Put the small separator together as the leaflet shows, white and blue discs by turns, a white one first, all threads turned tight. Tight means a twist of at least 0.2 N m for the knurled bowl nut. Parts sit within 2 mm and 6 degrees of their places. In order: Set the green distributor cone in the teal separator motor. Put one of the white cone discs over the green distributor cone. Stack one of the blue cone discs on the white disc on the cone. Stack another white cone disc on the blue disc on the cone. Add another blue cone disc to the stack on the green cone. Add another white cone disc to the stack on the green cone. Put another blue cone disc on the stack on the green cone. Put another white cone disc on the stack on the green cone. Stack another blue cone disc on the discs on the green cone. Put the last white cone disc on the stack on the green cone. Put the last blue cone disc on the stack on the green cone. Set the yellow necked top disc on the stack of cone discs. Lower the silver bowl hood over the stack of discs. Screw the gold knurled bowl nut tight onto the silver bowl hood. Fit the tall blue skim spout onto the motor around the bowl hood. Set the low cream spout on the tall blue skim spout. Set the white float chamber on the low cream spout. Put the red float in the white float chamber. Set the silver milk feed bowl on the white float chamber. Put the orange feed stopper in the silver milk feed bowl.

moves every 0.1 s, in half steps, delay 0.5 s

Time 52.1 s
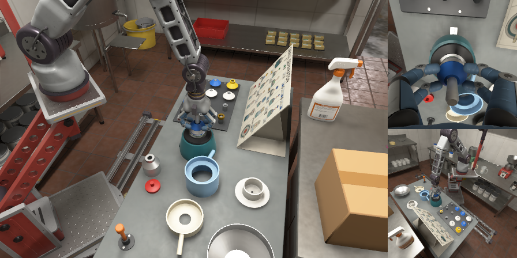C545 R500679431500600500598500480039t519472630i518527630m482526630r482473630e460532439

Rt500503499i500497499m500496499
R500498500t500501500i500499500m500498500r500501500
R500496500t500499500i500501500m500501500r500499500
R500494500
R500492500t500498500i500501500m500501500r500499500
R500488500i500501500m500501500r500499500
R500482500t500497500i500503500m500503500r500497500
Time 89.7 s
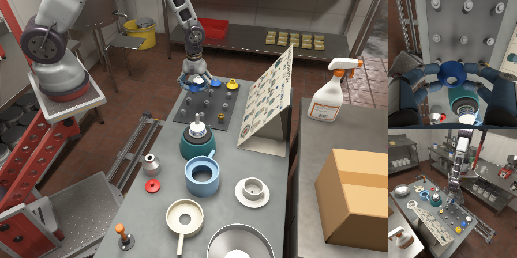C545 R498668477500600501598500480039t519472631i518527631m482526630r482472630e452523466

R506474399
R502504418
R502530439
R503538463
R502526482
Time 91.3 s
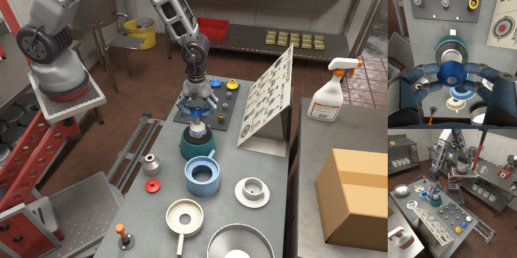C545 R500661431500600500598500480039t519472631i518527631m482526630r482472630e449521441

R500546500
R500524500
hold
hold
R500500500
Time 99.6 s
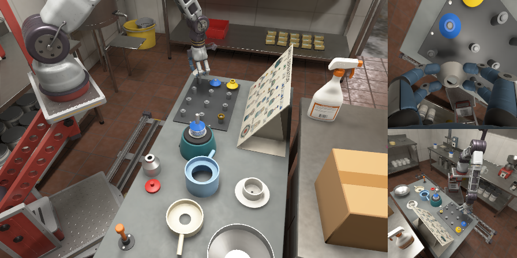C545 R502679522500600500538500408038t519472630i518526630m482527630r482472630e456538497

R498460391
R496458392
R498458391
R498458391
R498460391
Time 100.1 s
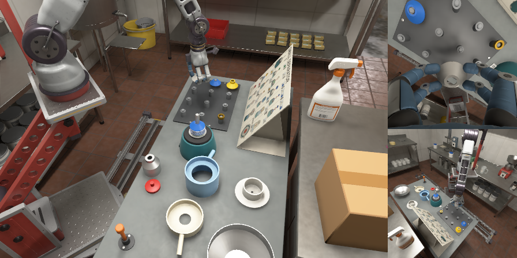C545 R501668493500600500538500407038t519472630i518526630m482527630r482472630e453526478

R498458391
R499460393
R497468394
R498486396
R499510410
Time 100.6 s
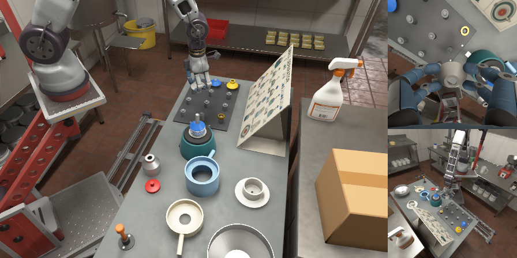C545 R501657464500600501538500407038t519472630i518526630m482527630r482472630e447517460

R500538434i500496499r500506497
R499546460
R498538479
R499522492
hold
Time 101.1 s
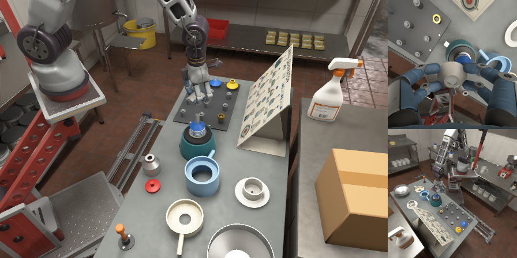C545 R500652437500600501538501407038t519472630i518526630m482527630r482472630e443515445

hold
hold
R498522501
R498542501
R498544501
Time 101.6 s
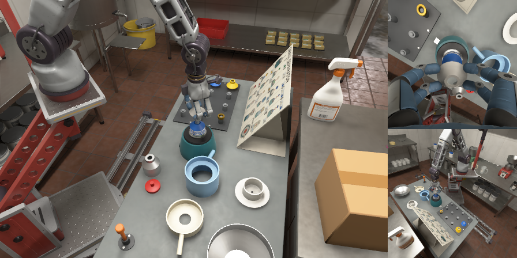C545 R500660431500600500538500407038t519472630i518526631m482527631r482472630e448520441

R500530500
R499538498
R500550500
R498542501
R500522500
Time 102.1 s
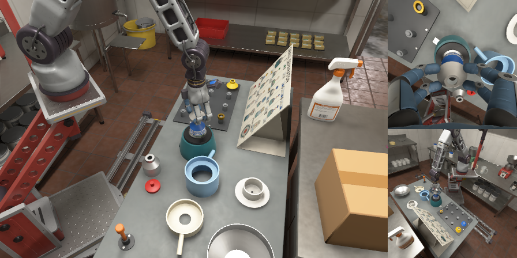C545 R500666431500600500538500407038t519472630i518526631m482527631r482472630e452523441

hold
R500502500
hold
hold
R500498500t500502500i500496499m500496499r500504499
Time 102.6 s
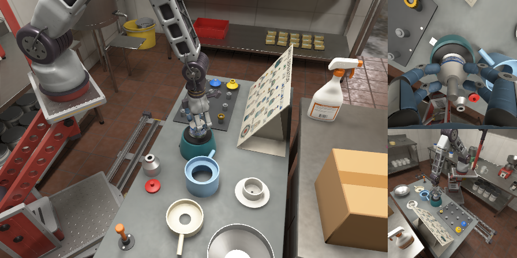C545 R500675431500600500538500407038t519473630i518527631m482527631r482472630e458529439

Rt500501500i500499500m500498500r500501500
R500496500t500499500i500501500m500501500r500499500
R500494500
R500492500t500498500i500501500m500502500r500499500
R500488500i500502500r500499500
R500480500t500497500i500504500m500503500r500496502
R501470502t500494505i500508505m500507505r500493507
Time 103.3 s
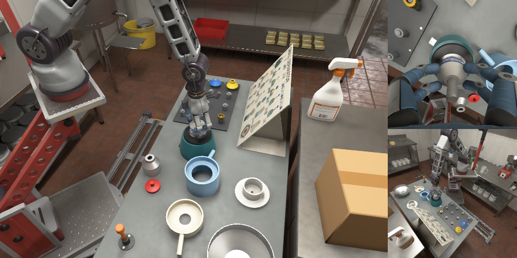C545 R500675431500600500538500407038t519472630i518527631m482527631r482472630e457529439

R502448506t500492508i500509507m500508507r500491509
R504424511r500495506
R506414528m500503503r500499502
R511422549t500498502i500500501
R517452575t499500500
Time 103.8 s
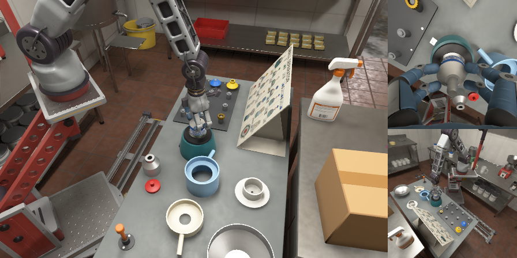C545 R500672431500600500538500407045t519469631i518530631m482530631r482469631e455526440

R520486591t500501499
R522518601t500501499
R524534605
R526542606
R524544605
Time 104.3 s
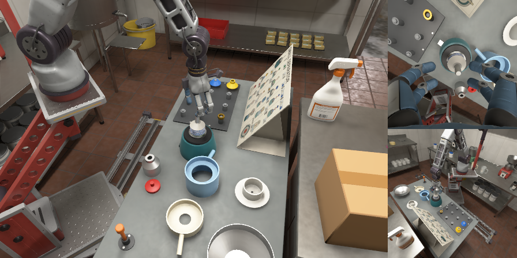C545 R502653439500600500538500407060t519462639i518538638m482538638r482462638e445516448

R522546605
R522546605
R524544605
R524544605
R524544605
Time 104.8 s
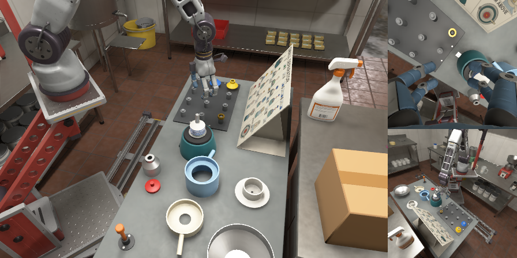C545 R508659466500600499538500407059t519463638i518537638m482538638r482463638e452522463

R524544605
R524544605
R524546605
R523546603
R523544603
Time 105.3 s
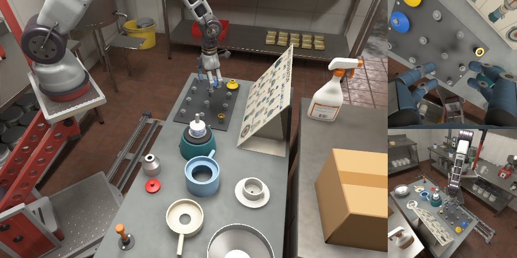C545 R514671494500600499538499407059t519463638i518537638m482538638r482463638e460535480

R520544595
R517544581
R513536555
R508524531
R503510512
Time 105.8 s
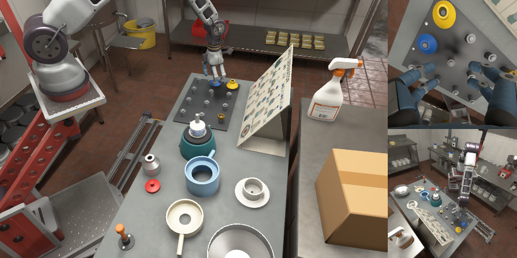C545 R520683521500600499538499407059t519463638i518537638m482538638r482463638e464551497

R500504504
hold
hold
R500524500
R500548500
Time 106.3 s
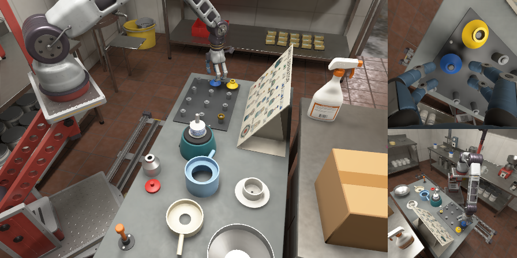C545 R523692537500600499538499407059t519463638i518537638m482538638r482463638e466563504

R500556500
R499542498
R499530498
R500520500
hold
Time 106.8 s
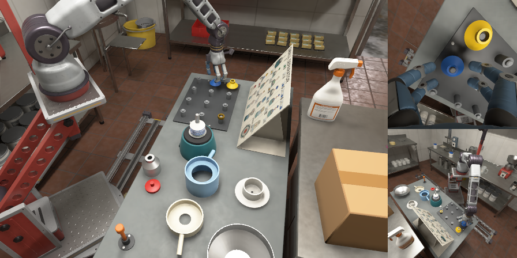C545 R523697537500600500538500407059t519463638i518537638m482538638r482463638e467566505

hold
hold
R500500500
Rt500501498i500498498m500498498r500502498
Rt500505493i500495493m500495493r500505493
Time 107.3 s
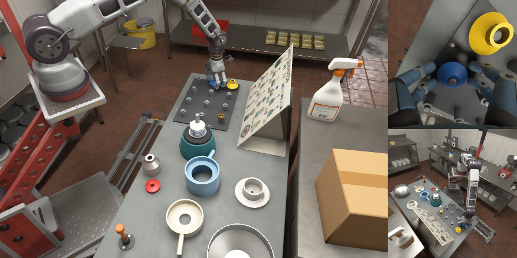C545 R523704537500600500538500407059t519463638i518537638m482538638r482463638e468572506

hold
Ri500496495m500496495r500504495
Ri500496498m500495498r500504498
Rt500501499i500496499r500504499
Rt500502500i500495500m500495500r500505500
Rt500503500i500495500m500495500r500505500
Rt500504500i500501500m500499500r500500499
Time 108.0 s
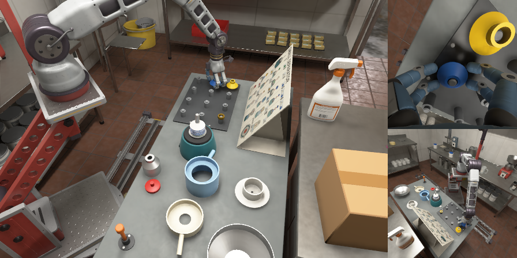C545 R523704537500600500538500407048t519468631i518532631m482532631r482468631e468572506

Ri500501500m500501500r500500499
Rt500501499i500499499m500499499r500501499
Rt500502499i500494498m500495498r500505499
Rt500503498i500492497m500492497r500507498
R500496500t500504499i500493498m500493498
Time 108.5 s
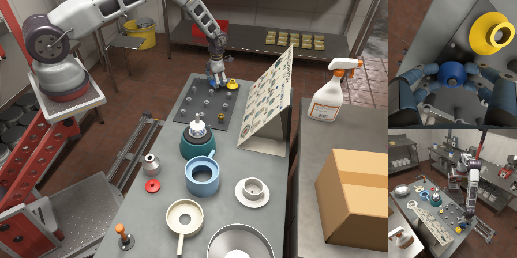C545 R523704537500600500538500407042t519470631i518528631m482528631r482471631e468572506

R500488500i500495499
R500464500m500495499
R500442500
R499420492500498500500
R496410478500494500500
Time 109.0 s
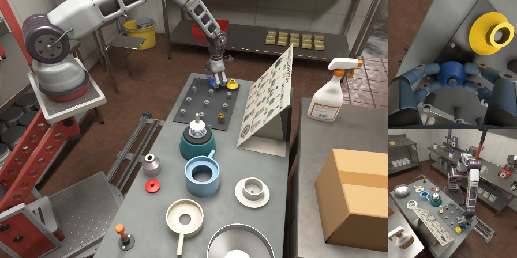C545 R523704537500600500538500407039t519472630i518526630m482526630r482472630e468572506

R490414452500488500500
R484430427501480502500
R481446407501476502500
R479456397498472501500
R477460393498472501500
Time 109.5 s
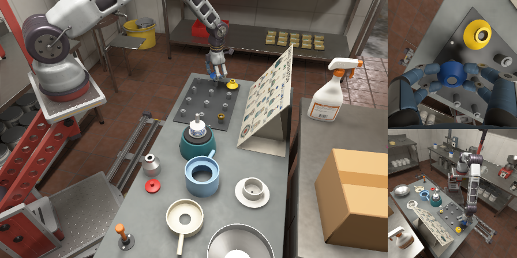C545 R523688535500600500540500408039t519472631i518527630m482527630r482472630e465558503

R475460392498472501500
R475460392498472501500
R477462391500470500500
R477462391500470500500
R477462391498472501500
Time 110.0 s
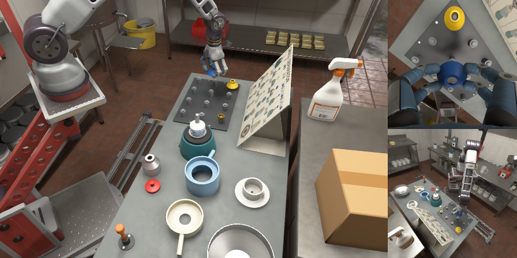C545 R518673511500600500559500419039t519472631i518527630m482527630r482472630e460539488

R477462393498472501500
R477462391498470501500
R475460392498470501500
R475460392498472501500
R477462391498472501500
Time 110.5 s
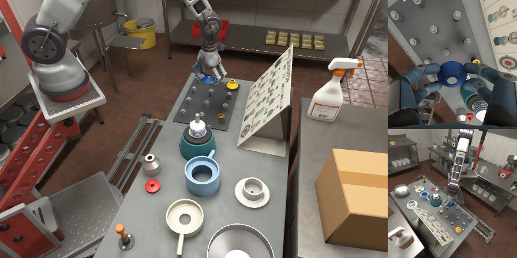C545 R511663483501600501578500437039t519472631i518527630m482527630r482472630e455526471

R477464393498472501500
R477480397499472503500
R479500407499474503500
R485530429498480501500
R490550452500486500500
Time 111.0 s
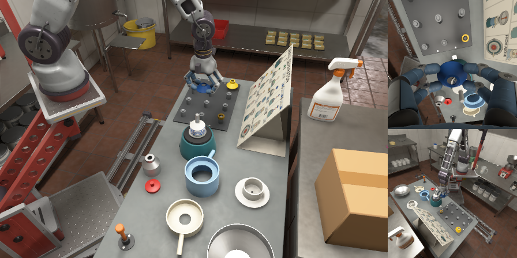C545 R505653454501600500592500460039t519472631i518527630m482527630r482472630e446516454

R494550474
R497532488
R499514496497500499500
hold
hold
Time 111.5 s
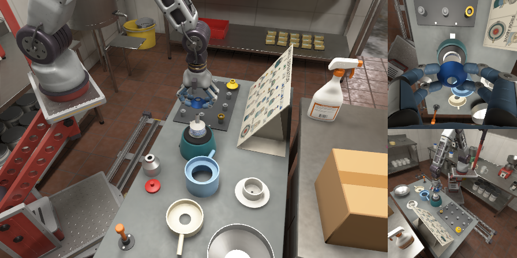C545 R500656433500600501598500479039t519472631i518527630m482527630r482472630e446517442

R501500502
R501504502
R500522500
R500540500
R500542500
